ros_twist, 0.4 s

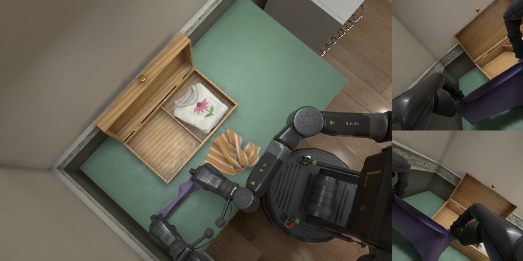R 636 134 923, 41 0 -91, 88 -29 39, 0, tips 15 39 124, 25 47 125, 6 48 124, -10 43 56, -22 42 51. L 705 306 915, 38 -16 -91, -84 34 -41, 0, tips 15 -36 124, 24 -47 125, 6 -47 124, -10 -43 56, -22 -41 51. Base. Camera 628 150 2115, 5 -15 -99, -94 -33 0

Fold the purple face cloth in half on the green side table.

right_twist: {linear: {x: -0.061, y: 0.025, z: -0.053}, angular: {x: 0.01, y: -0.07, z: 0.13}}
right_gripper: {position: 0.000}
right_thumb: {thumb_x: 0.000, thumb_y: 0.000, thumb_z: 0.000}
right_index: {index_x: 0.000, index_y: 0.000, index_z: 0.000}
right_middle: {middle_x: 0.000, middle_y: 0.000, middle_z: 0.000}
right_ring: {ring_x: 0.000, ring_y: 0.000, ring_z: 0.000}
right_little: {little_x: 0.000, little_y: 0.000, little_z: 0.000}
left_twist: {linear: {x: -0.061, y: 0.026, z: -0.051}, angular: {x: -0.05, y: -0.11, z: 0.00}}
left_gripper: {position: 0.000}
left_thumb: {thumb_x: 0.000, thumb_y: 0.000, thumb_z: 0.000}
left_index: {index_x: 0.000, index_y: 0.000, index_z: 0.000}
left_middle: {middle_x: 0.000, middle_y: 0.000, middle_z: 0.000}
left_ring: {ring_x: 0.000, ring_y: 0.000, ring_z: 0.000}
left_little: {little_x: 0.000, little_y: 0.000, little_z: 0.000}
cmd_vel: {linear: {x: 0.000, y: 0.000}, angular: {z: 0.000}}
